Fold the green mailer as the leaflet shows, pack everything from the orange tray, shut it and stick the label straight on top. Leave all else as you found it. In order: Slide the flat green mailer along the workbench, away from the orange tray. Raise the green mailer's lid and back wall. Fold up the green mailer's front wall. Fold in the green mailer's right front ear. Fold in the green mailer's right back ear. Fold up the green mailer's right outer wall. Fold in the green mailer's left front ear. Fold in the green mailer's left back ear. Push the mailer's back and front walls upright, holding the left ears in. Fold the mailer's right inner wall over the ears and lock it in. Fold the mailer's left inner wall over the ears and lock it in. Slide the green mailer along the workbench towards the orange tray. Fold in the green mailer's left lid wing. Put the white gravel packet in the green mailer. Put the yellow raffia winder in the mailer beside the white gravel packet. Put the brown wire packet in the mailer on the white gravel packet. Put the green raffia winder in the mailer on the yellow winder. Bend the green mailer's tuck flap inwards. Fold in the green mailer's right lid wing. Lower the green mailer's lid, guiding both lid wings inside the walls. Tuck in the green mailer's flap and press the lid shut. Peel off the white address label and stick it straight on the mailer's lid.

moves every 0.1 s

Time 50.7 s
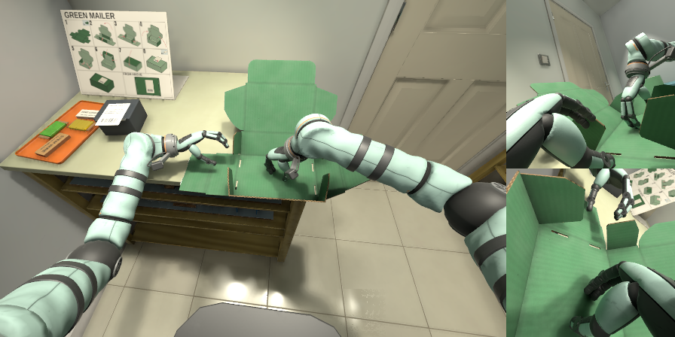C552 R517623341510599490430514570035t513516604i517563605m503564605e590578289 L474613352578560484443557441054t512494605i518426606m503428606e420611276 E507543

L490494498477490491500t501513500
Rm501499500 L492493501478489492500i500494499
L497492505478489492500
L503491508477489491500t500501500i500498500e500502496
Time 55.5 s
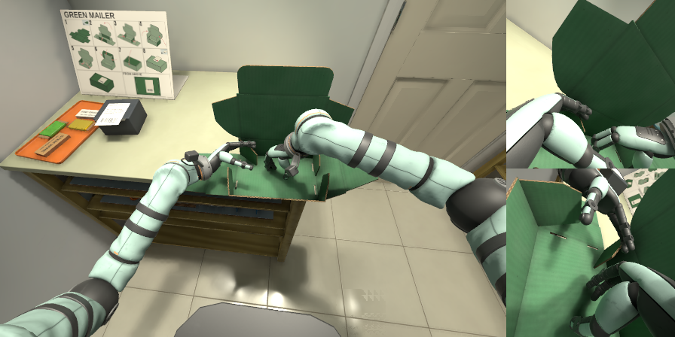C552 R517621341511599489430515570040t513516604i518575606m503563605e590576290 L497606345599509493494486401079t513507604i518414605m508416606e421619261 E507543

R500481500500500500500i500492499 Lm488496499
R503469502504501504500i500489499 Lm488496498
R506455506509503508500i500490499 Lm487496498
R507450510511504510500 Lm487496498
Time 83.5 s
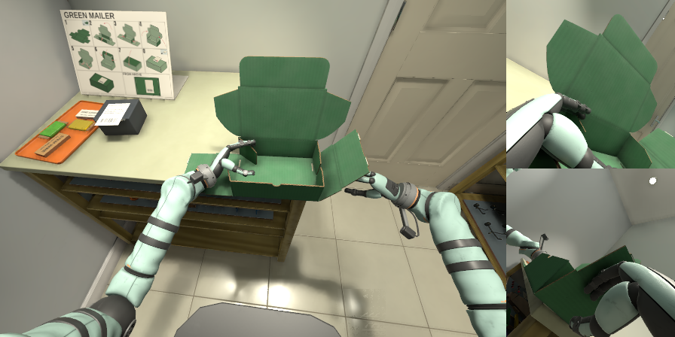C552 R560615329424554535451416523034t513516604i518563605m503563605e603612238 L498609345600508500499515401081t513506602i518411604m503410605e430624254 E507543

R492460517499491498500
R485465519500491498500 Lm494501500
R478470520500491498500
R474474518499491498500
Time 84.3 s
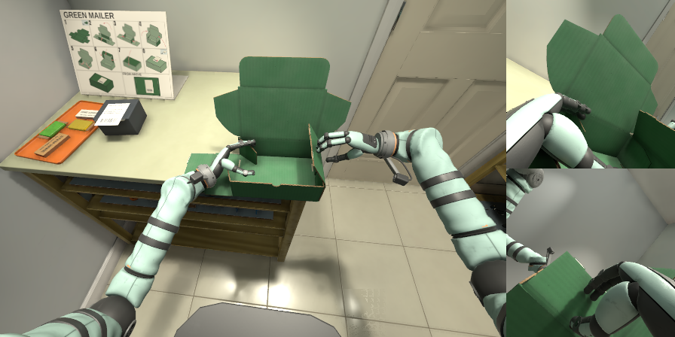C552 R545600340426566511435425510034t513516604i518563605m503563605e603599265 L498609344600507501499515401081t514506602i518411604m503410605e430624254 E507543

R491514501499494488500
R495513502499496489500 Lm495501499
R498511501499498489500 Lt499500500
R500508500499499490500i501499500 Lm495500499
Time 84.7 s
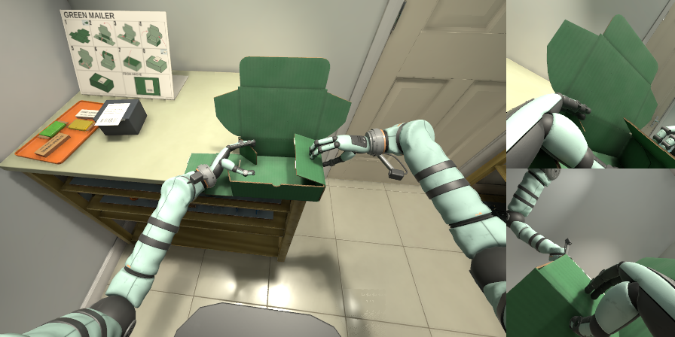C552 R543607340439579505421438507037t513516604i517564605m503566605e603595269 L498609344600507500499515401081t514506602i518411604m503411605e430624254 E507543

R500506499499500490500t500502500
R500505500499500488500t500507499i500496499m500496499
R499504500499500487500t501508499i500495499m500495499 Lm495499500
R496505500499500486500t500498501i500500501m500497500
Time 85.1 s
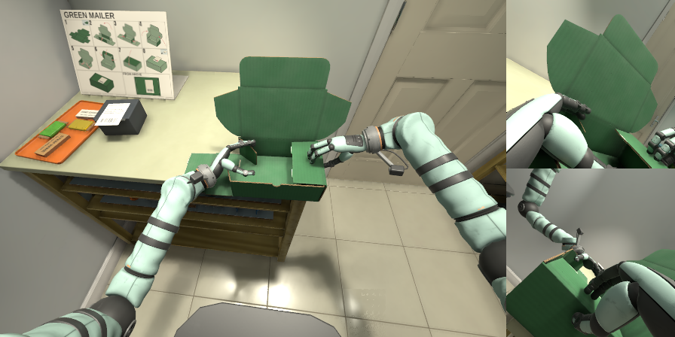C552 R543609340451587504413451507030t513521604i518562605m503565605e604591271 L498609344600507500499515401081t513506602i518411604m503411605e430624254 E507543

R492508500498500484500i500501501m500498500
R490512501498500483500t500493501m501498500
R491514501499500483500t500497500
R493516500499500484500m501498500
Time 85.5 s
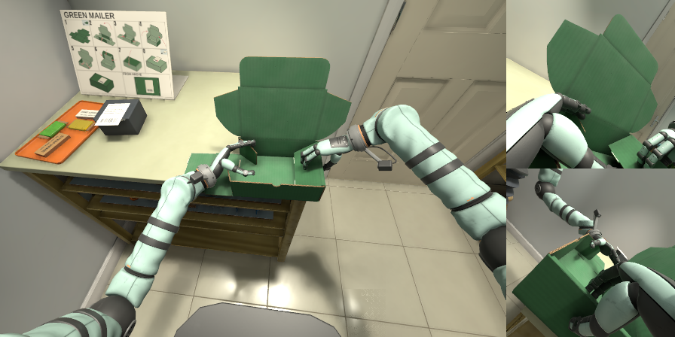C552 R541615340478597502403477508036t513515605i518563605m504564605e604587275 L498609344600507500499515401081t513506602i518411604m503410605e430624254 E507543

R496516500499500484500m500498500
R499515500499500485500t500506500i500497500
R501507500499501492500t500509499i500495499 L499500500499500500500
R504500501500501499500i500495499m500498500 L500498500500500500500m495499500
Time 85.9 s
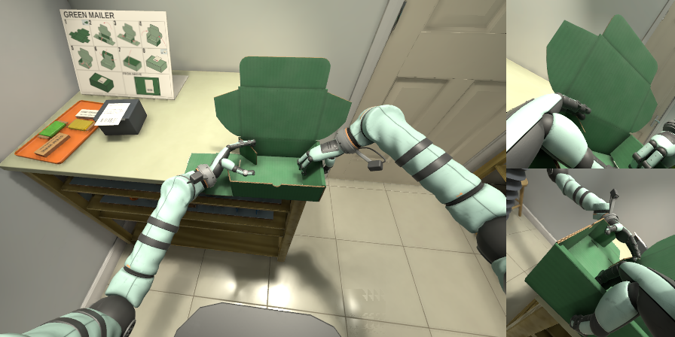C552 R541620340494600501401493509031t513518604i518562605m504562605e602584278 L498608344600508500499516401081t513506602i518411604m502411605e430624254 E507543

R505499501500501503500t500508499i500494499m500496499 L500495500t500502501
R504500500500501504500t501507499i500493499m500495499 L500493500t500504501
R503501498501502504500t501507499i500492499m500494499 L500494500
R503501498501502505500t501508499i500492499 Lt500502500m502500500
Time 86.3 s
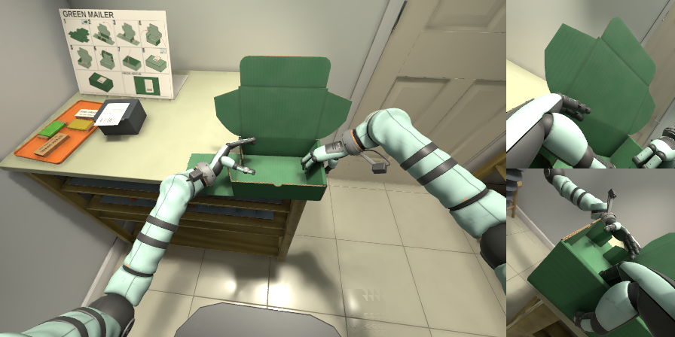C552 R543620340489599501401489511024t512522604i518559605m504560605e604586275 L498607344600508500499515401081t513510603i518411604m499410605e429623254 E507543

R504500498501502506500t501509498i500492498m500495499 Lt500501500m504500500
R504500498501502507500t502510498i499491498m500494499 Lm504501500
R504500499501502507500t502511497i499489497m500493498
R503500499501502506500t502511497i499489497m500493498
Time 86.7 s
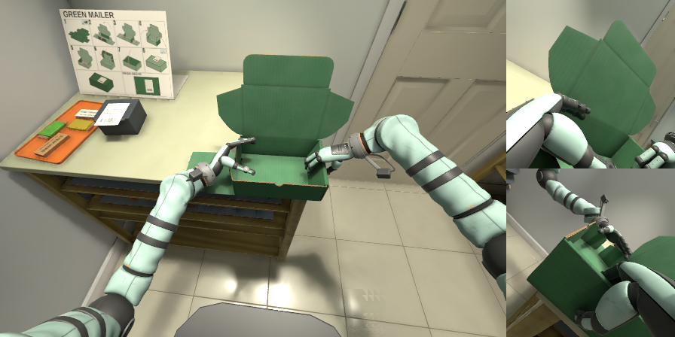C552 R544621340478598503403478514021t512525604i518557605m504559605e605589272 L498607344600507500499515401081t513511603i518411604m503410605e429623254 E507543

Rt502512497i500488497m500492497 Lm501500500
R500500499500500502500t502513496
R500500499500500501500
Rt503515495i499487496m500492497
hold
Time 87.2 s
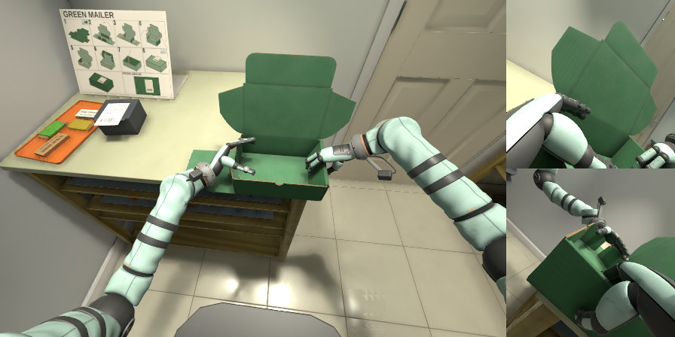C552 R544621340476597504404476514020t512525603i518557605m504558605e605590271 L498607344600507500499515401081t513511603i518411604m503411605e429623254 E507543

Rt503517495i499485496m500491497
hold
Rt503519494i499484495m500490497
L500498498
Rt504521493i499483494m500489496
Rt504522492i499482494 L500498499
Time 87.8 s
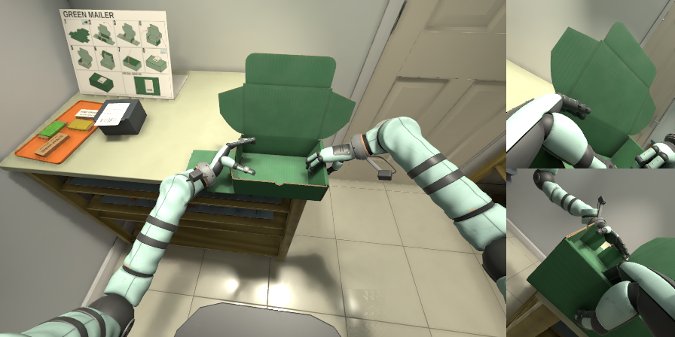C552 R544621340476597504404476514020t512525604i518557605m504558605e605590271 L498606344600507500499515401081t513511603i518411604m503410605e429623254 E507543

hold
Rt504523491i499481493m500489495
hold
R500500500499499497500
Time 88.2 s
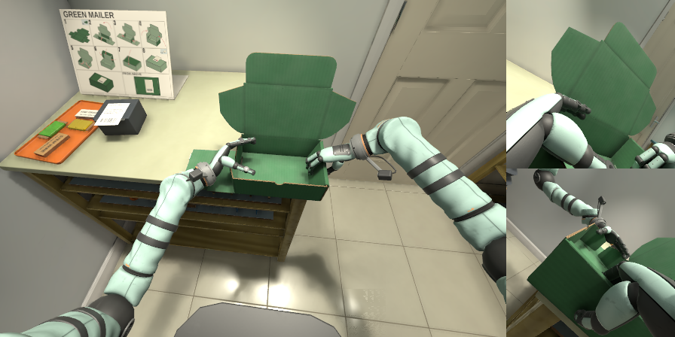C552 R544621340476597504404476514019t512525604i517556605m503557605e605590271 L498606344600507500499515401081t513511603i518411604m503410605e429623254 E507543

R499500501499497493500
R499500501499496490500
R499500501499496489500
R500500502499497494500
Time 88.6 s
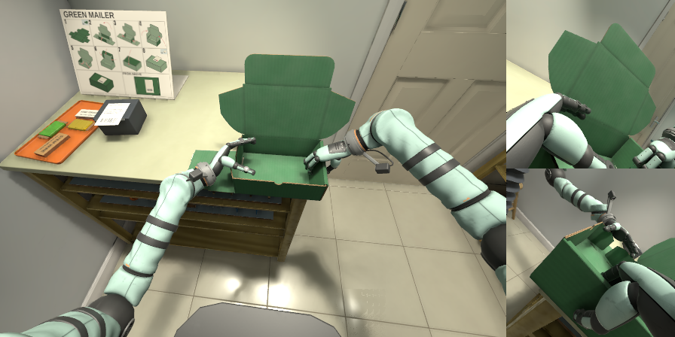C552 R544621341489599501401489509019t513525604i516556605m503556604e604585276 L498606344600507500499515401081t513511603i518411604m503410605e429623254 E507543

R501499501500499504500
R502499499501500511500t502525490m501491497
R502499499502500513500
R501499499501500511500
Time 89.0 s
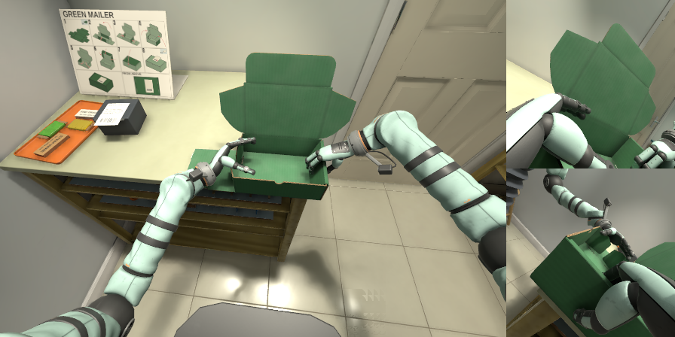C552 R544620341477597502403477507017t514526604i516555605m503555604e603588274 L498606344600507500499515401081t513511603i518411604m503410605e429623254 E507543

hold
hold
Rt501520492
hold
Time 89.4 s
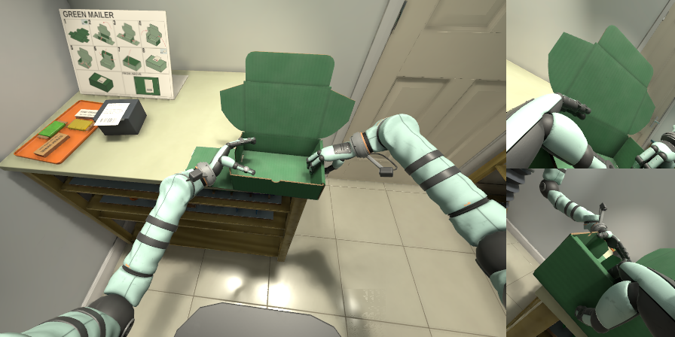C552 R544621341473596502404473507012t514529603i516554605m504554604e603589273 L498606344600507500499515401081t513511603i518411604m503410605e429623254 E507543

R500498499t501521491i501481492m500491496
Rt501522491i501480492m500490496
hold
Ri498483493
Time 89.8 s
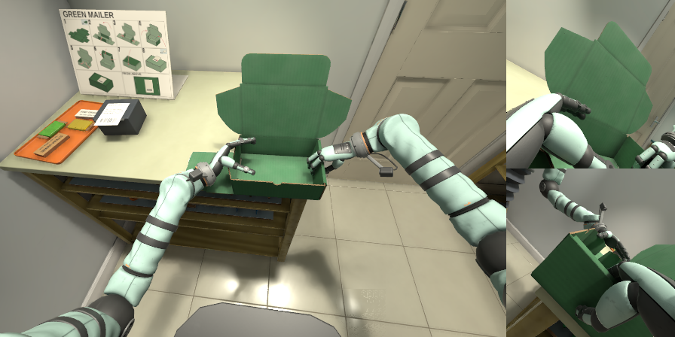C552 R544621341473596502404473507006t514531603i520549604m503550603e603589273 L498606344600507500499515401081t513511603i518411604m503410605e429623254 E507543

R500497497t501521491m501492497
hold
hold
hold
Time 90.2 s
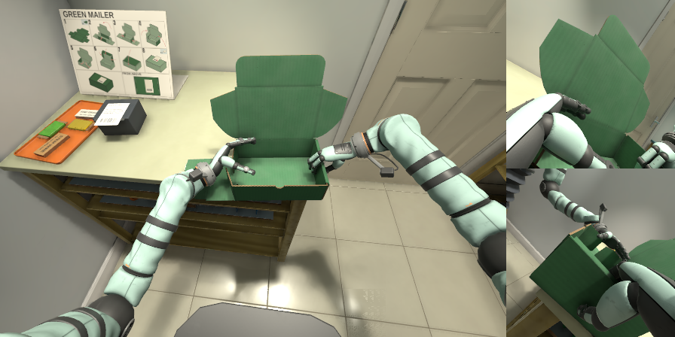C552 R545620340473596502404473507005t512532603i516548603m504550603e604589273 L498606344600507500499515401081t513511603i518411604m503410605e429623254 E507543

R499501499500498498500
R499504499500497495500t502516494i501489497m500494498
R499508499500498495500t501512496i501492498m500495499
R499512499t501509497i500494498m500496499
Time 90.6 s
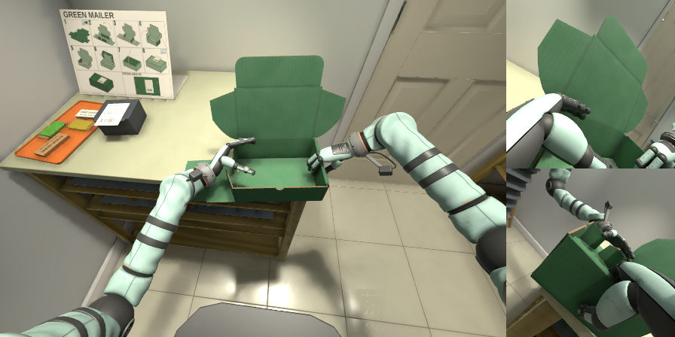C552 R545621341478597501403478505004t512532603i518548604m504550604e603588274 L498606344600507500499515401081t513511603i518411604m503410605e429623254 E507543

R499515499500500498500t500506498i499495498m500497499
R499517499t502506498i499496498m500499499
R499516499t502505499i500496499m500499500
R499513499t502504499
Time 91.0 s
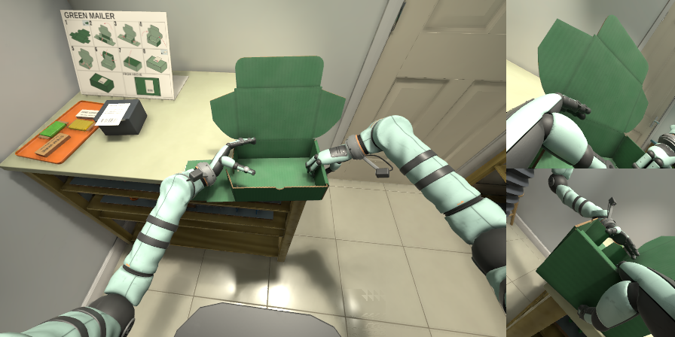C551 R545624341479598502402479505005t512532602i517549604m504551604e602589275 L498606345600507500499515401081t513511603i518411604m503410605e429624255 E507543

R499512499499500500500i500497499
R499512499i500497499
Rt501503500m500499500
hold
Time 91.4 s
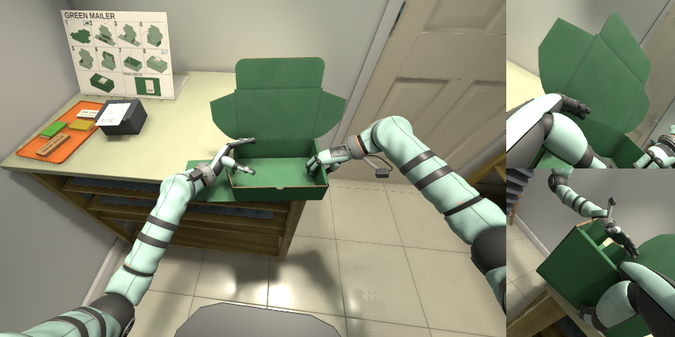C551 R545624342479598502402478505006t512531603i517549604m504551604e602589275 L498606345600507500499515401081t513511603i518411604m503410605e430624255 E507543

R499511499t501503500i500498500 L500497500t500497501i500503501m500503500
R499505499t500501500i500499500m500500499 L498488500t500492501i500508501m500509500
R500499499t500500499i500501500m500501500 L495480500502500501500t500489501i500512501m500512500
R499496499t500499499i500501500m500502500 L487483497509503505500t500488500i500511500m500512500
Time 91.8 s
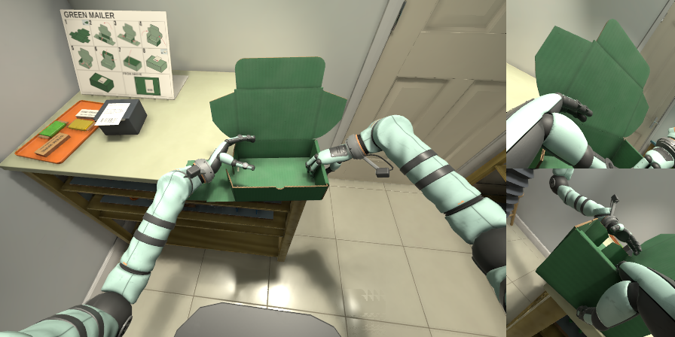C552 R545624341479598501402479505008t512530603i518550605m504551604e602589275 L497602344600508501499516401072t513504605i517419606m504418605e427623256 E507543

R499494499500500499500t500498499i500502499m500502500 L478490492517507510500t500488500i500510499m500512500
R498493498500498494500t500498500i500503500m500503500 L474493490520508512500t500488500i500510500m500512500
R496494497499497490500t500494501i500507500m500506500 L473493490521508512500t500487500i500512500m500512500
R496496498500498493500t501487502i500513501m500512501 L474494490521508512500t500488500i500512500m500512500
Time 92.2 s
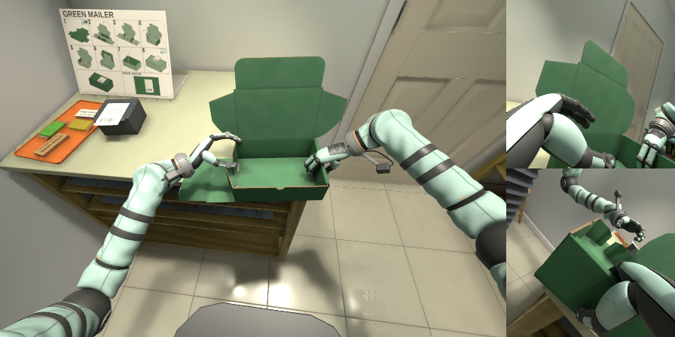C552 R544622340487599500401487503014t512527603i518553604m504555604e603586276 L487599340596526495484542411045t513490605i517432605m504432605e417620256 E507543

R497498499t501481502i500517501m500515501 L475495490520508513500t500489500i500512500m500512500
R497499499t501481501i500517501m500516501 L477497489520508513500t500491500i500506500m500505500
R497500499t500486500 L478500486520509512500t500497500i500505500m500505500
R497500499i500506500m500507500 L481504483520509512500t500497500
